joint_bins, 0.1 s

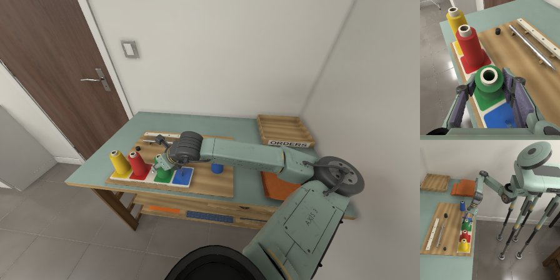R joints 54 92 -80 140 -102 55 33, 602 240 874, 33 62 -71, 87 -49 -2, 49. Torso joints 573. Base. Camera 240 7 1313, 76 7 -64, 9 -100 0

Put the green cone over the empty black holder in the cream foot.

129 128 128 128 130 128 127 140 128 128 128 128
